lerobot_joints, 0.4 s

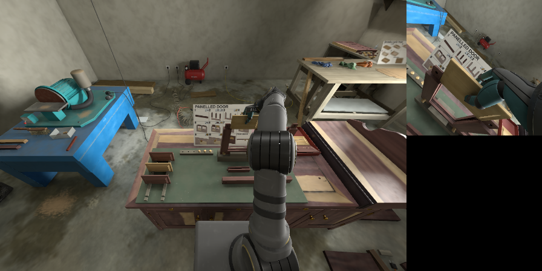R joints -13 30 -37 79 46 52 -40, 593 -62 339, -5 12 -99, 100 9 -4, 11, tips 14 29 104, 19 53 104, 3 52 102. Torso joints 581. Base. Head 0 45. Camera 21 159 806, 71 0 -71, 0 -100 0
{"j1.pos": -12.9, "j2.pos": 29.7, "j3.pos": -37.5, "j4.pos": 79.1, "j5.pos": 45.9, "j6.pos": 52.4, "j7.pos": -39.6, "grip.pos": 13, "thumb_x.pos": 14.0, "thumb_y.pos": 28.9, "thumb_z.pos": 104.0, "index_x.pos": 18.6, "index_y.pos": 52.9, "index_z.pos": 103.5, "middle_x.pos": 2.7, "middle_y.pos": 51.8, "middle_z.pos": 101.9, "t1.pos": 581.0, "forward.pos": 0.0, "left.pos": 0.0, "turn_left.pos": 0.0, "pan.pos": 0.1, "tilt.pos": 45.0}

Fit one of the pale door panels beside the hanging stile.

{"j1.pos": -12.5, "j2.pos": 30.4, "j3.pos": -36.2, "j4.pos": 81.6, "j5.pos": 47.4, "j6.pos": 49.5, "j7.pos": -41.7, "grip.pos": 0, "thumb_x.pos": 14.7, "thumb_y.pos": 43.9, "thumb_z.pos": 98.7, "index_x.pos": 18.1, "index_y.pos": 46.0, "index_z.pos": 101.1, "middle_x.pos": 3.3, "middle_y.pos": 45.2, "middle_z.pos": 99.0, "t1.pos": 581.0, "forward.pos": 0.0, "left.pos": 0.0, "turn_left.pos": 0.0, "pan.pos": 0.1, "tilt.pos": 45.0}
